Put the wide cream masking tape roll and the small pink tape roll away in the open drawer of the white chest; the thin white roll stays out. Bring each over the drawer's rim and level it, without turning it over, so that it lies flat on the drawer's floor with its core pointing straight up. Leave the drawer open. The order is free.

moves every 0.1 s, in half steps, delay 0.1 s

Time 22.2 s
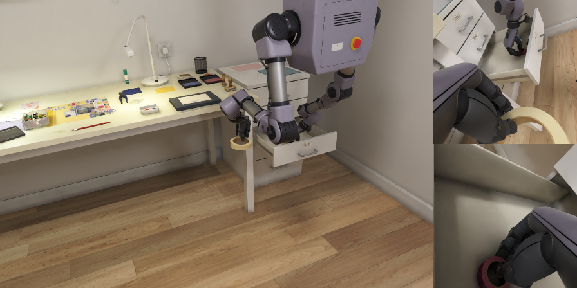C528 R600735677500600500406500534001t515537624i521555624m505552625r489549622l471551609e638631616 L524677600500600500447500415006t515466625i521445626m505446625r489451622l471451609e553630514

Rt501509497i500497499m500496498
Rt500503499i500499499m500499499
Rt500499500i500501500m500501500
Rr500501500l500501500
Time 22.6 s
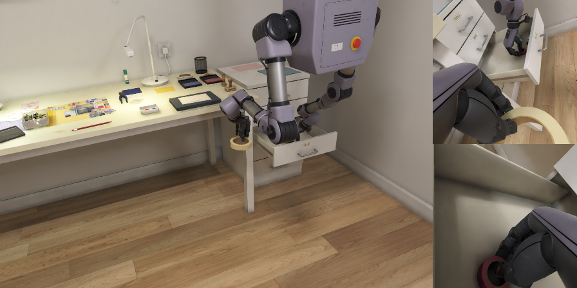C528 R600735677500600500406500534002t515537624i521556624m505553625r489549622l471551609e638631615 L524677600500600500447500415006t515466625i521445626m505446625r489451622l471451609e553630514

Rt500499500i500501500r500502500l500502500
Rt500499500i500501500m500501500r500502500
Rt500497500i500503500m500503500r500504500l499504500
Rt500495500i500505501m500508500r499507500l499504500
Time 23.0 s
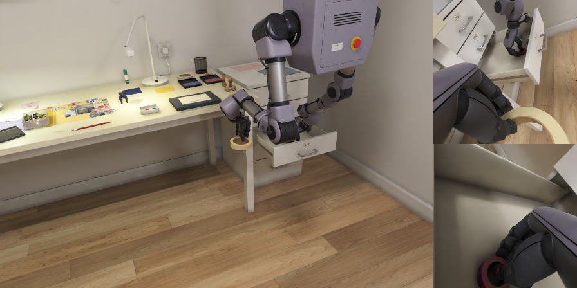C528 R600735677500600500406500534005t515535624i521557624m505554625r489551622l471552609e638631615 L524677600500600500447500415006t515466625i521445626m505446625r489451622l471451609e553630514

Rm500508500r499507499l498509500
Rt500498500r499508500l499506500 Lt503468485i498522490m500506497r500505497
R500496500i500501500r499507500l499506500 L502502499
R500474500i500501500l499504500 L509512494
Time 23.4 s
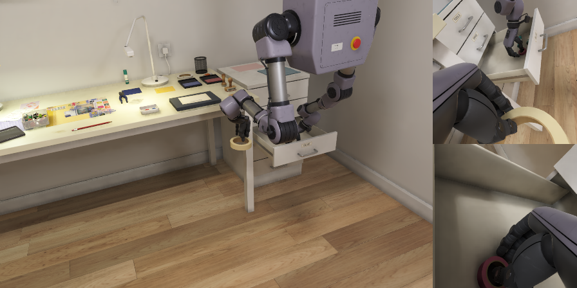C528 R600735677500600500406500534016t515531624i522562625m505562625r488560621l469561609e638631615 L524677600500600500447500415006t515466625i521445626m505446625r489451621l471451609e553630514

R501450497501500502500r500502500 L518524491
R501422493 L528536484500498500500
R503406490500502500500t500498500i500502500m500502500r500502500l500502500 L531544481
R499396487498504501500t500495500i501506500m500506500r500505500l499505500 L533546480498498501500
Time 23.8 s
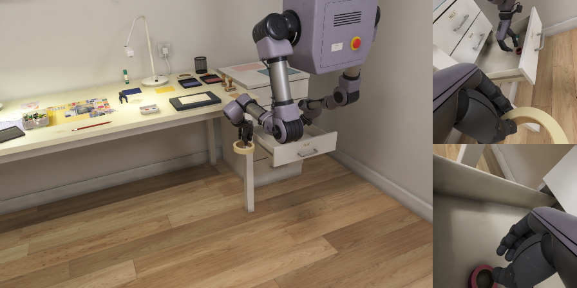C528 R600722677500600501406500534017t515531624i522563625m505563625r488563622l468564609e643633606 L529684598500600500448500415006t515466624i521445626m505446625r489451621l471451609e558629513

R498400484498504501500t500491500i501509500m500509500r499508500l498508500 L529544482
R496412480500504500500t500490500i501510500m500510500r499510500l498510500 L526538485501498502500
R497430475500506500500t500490500i501509500m500509500r499510500l498509500 L521530487
R496448478 L515522490
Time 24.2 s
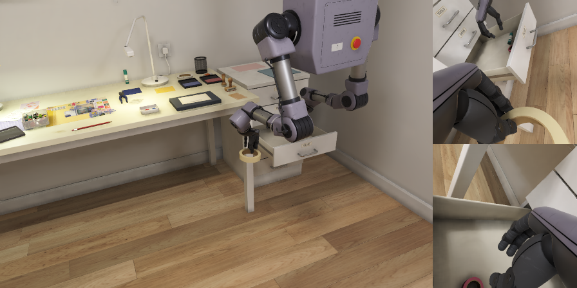C528 R600704674500600501407500537034t515523624i523571625m505571625r487571622l467572610e648634593 L534692594500600500449500414006t515466624i521445626m505446625r489451621l471451609e566627512

R496468484498504501500r500503500 L510514494
R498482494 L506508498
R499494498
hold
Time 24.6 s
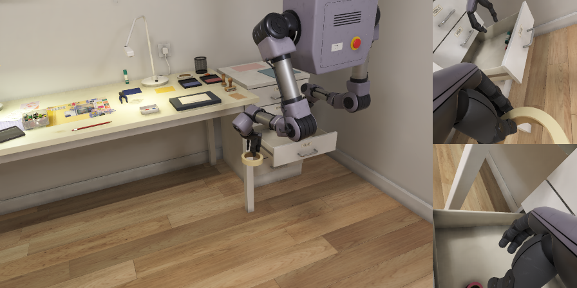C528 R600696670499600500408500540045t515516624i523577625m505577625r486578622l466578610e648634588 L537695593500600500449500414006t515466624i521445626m505446625r489451621l471451609e568626512

hold
B500499499
B502493491
B507480477
Lt504468486r500504498 B511466462
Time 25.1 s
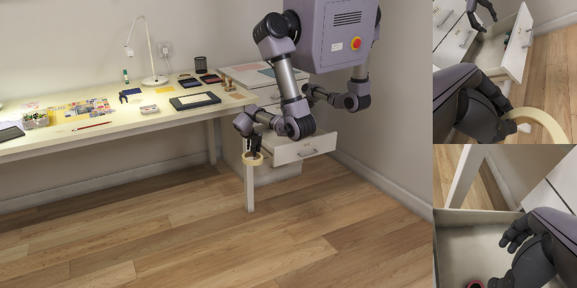C528 R602696670499600500409499542046t515516624i523577625m505577625r486578622l466578609e649634588 L538695594499600500447500415006t515466624i521445626m505446625r489451621l471451609e569626513

B514455449
L509500507 B515446438
B516442434
B516443435
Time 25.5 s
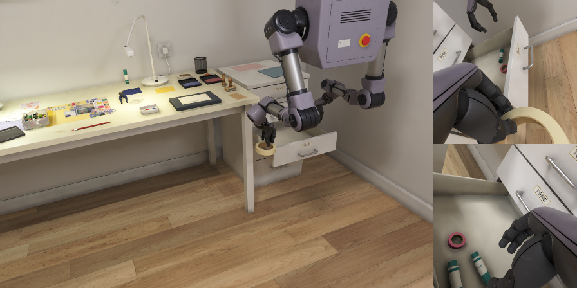C528 R631696682499600500415499553046t515516624i523577625m505577625r486578622l466578609e667634593 L557695616499600500436500423006t515466625i521445626m505446625r489451621l471451609e577626530

B515448440
B513455448
B510468462
B506481476
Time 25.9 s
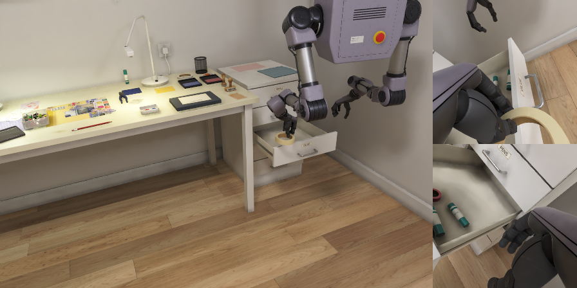C528 R675696691499600500427499569046t515516624i523577625m505577625r486578622l466578609e690634596 L590695640500600500423500437006t515466625i521445626m505446625r489451621l471451609e590626551

hold
hold
hold
hold
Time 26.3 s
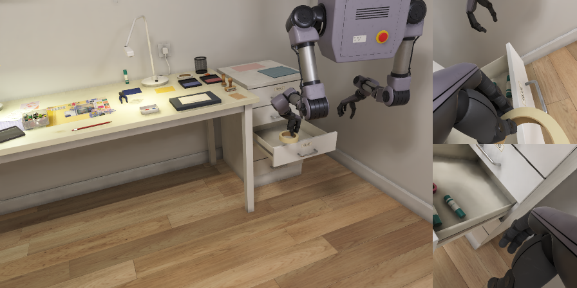C528 R679696690499600500429499571046t515516624i523577625m505577625r486578622l466578609e695634596 L593695641499600500421500439006t515466625i521445626m505446625r489451621l471451609e593626555

hold
hold
hold
L497500525
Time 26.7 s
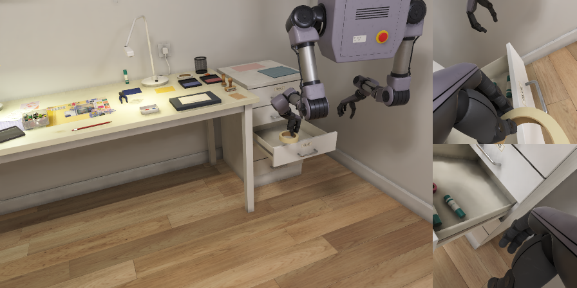C528 R680696690499600500429500571046t515516624i523577625m505577625r486578622l466578609e695634596 L593695641500600500421500439006t515466625i521445626m505446625r489451621l471451609e593626554

L496502555
L493504585500502500500
L491508601
L491520605500502500500
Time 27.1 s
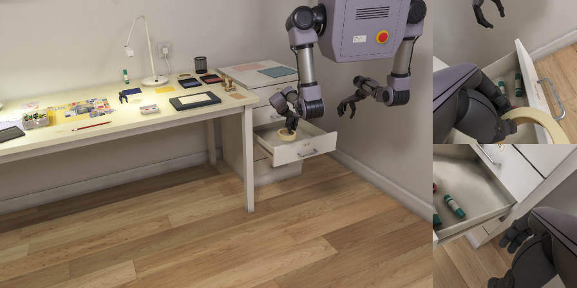C528 R680696690500600500429500571046t515516624i523577625m505577625r486578622l466578609e695634596 L593696652500600500421500439006t515466625i521445626m505446625r489451621l471451609e592630564

L492536598500502500500
L494556587500502500500
L494570571
L495580552
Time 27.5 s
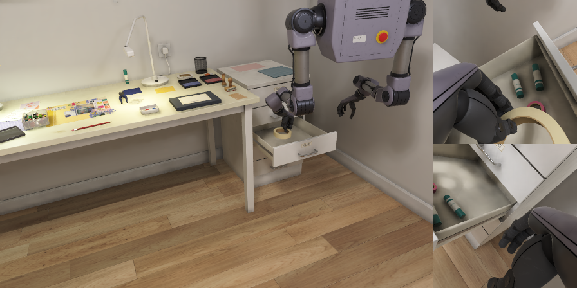C528 R680696690500600500429500571046t515516624i523577625m505577625r486578622l466578609e695634596 L591704673500600499420500440006t515466625i521445626m505446625r489451621l471451609e588634586

L496582534
L499576518
L499570509
L500558504
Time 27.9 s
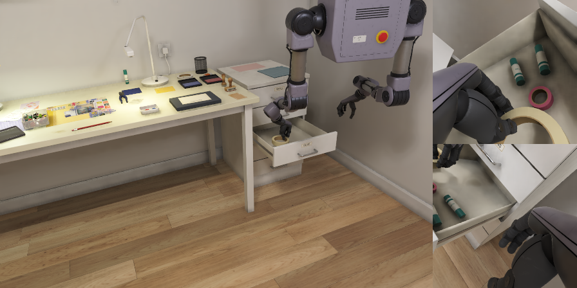C528 R680696690500600500429500571046t515516624i523577625m505577625r486578622l466578609e695634596 L590723682500600499420500440006t515466625i521445626m505446625r489451621l471451609e585633602

L500548504
L501538502
L500524500
L499514498
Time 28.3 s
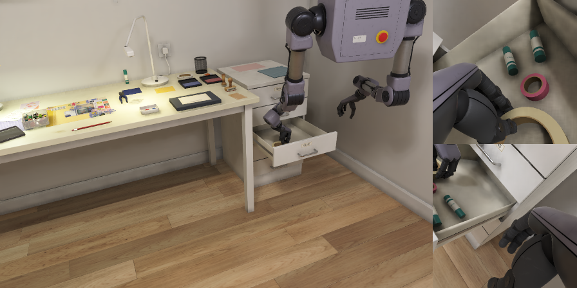C528 R680696690499600500429500571046t515516624i523577625m505577625r486578622l466578609e695634596 L590733682500600500420500440006t515466625i521445626m505446625r489451621l471451609e583632611

hold
hold
L500500500
hold
Li498523489r500504498
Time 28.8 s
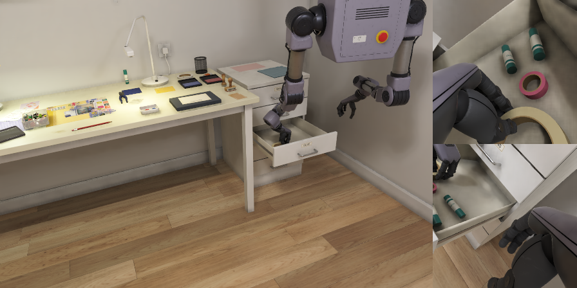C528 R680696690499600500429500571046t515516624i523577625m505577625r486578622l466578609e695634596 L590733682500600500420500440006t515466625i521445626m505446625r489451621l471451609e583631612

hold
L500500500
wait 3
Lt504469487i498522490
Lt502485495i499511496m500503499r500502499
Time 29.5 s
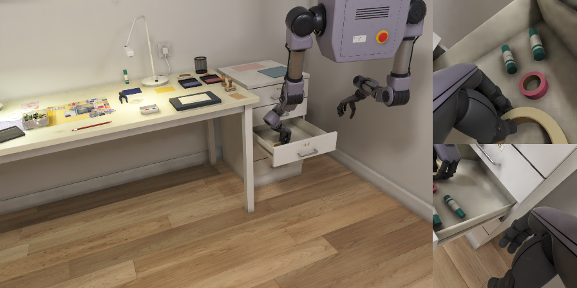C528 R680696690499600500429500571046t515516624i523577625m505577625r486578622l466578609e695634596 L590733682500600500420500440006t515466625i521446626m505446625r489451621l471451609e583631612

Lt500501500i500499500m500499500r500499500
Ll500499500
Lr500499500
Lt500500499i500500499m500499500r500499500l500498500
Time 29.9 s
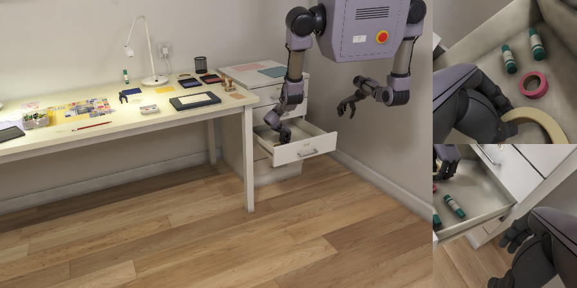C528 R680696690499600500429500571046t515516624i523577625m505577625r486578622l466578609e695634596 L590733682500600500420500440010t515469625i521444627m505444625r489450622l471450609e583631612

Lt500501500i500499500m500498500r500498500l499498500
Lt500504500i501494500m500494500r499494500l499493500
Lt500506500i501489499m500493500r499490500l498491500
Lt500503500i501493499l497488500
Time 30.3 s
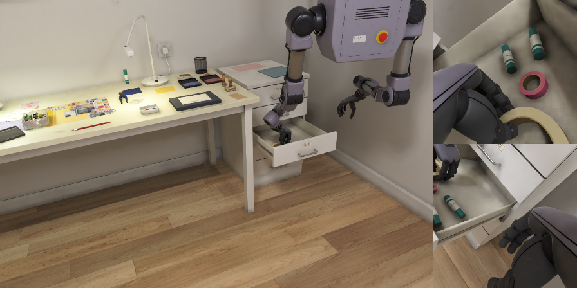C528 R680696690499600500429500571046t515516624i523577625m505577625r486578622l466578609e695634596 L590733682500600500420500440016t515471625i522440626m505440625r489445621l470446609e583631612

Lt500499500i500497499r499492500l498492500
Lt500497500i500501500l499495500
hold
L500486500t500502500i500497500m500496500r500496500l499495500
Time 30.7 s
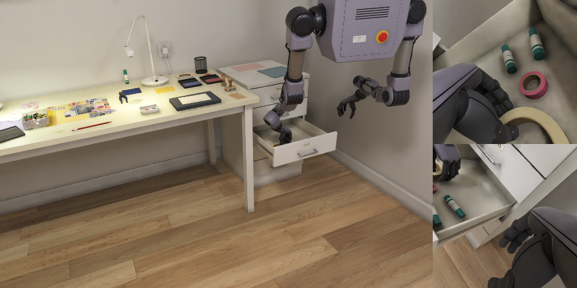C528 R680696690499600500429500571046t515516624i523577625m505577625r486578622l466578609e695634596 L590733682500600500420500440021t515472625i522435625m505436625r488436621l468436609e583631612

L499464498t500506500i501494500m500493500r499493500l498493500
L500438494t500509500i501491500m500490500r499490500l498491500
L501418491t500510500i501490500m500490500r499490500l498491500
L501404487
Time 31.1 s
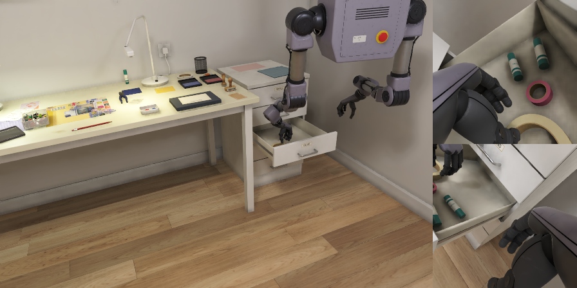C528 R680696690499600500429500571046t515516624i523577625m505577625r486578622l466578609e695634596 L590723682500600500420500440035t515478625i523428626m505428626r487427622l467427609e584633605

L502400484
L500402478
L500406472l500499500
L501418470
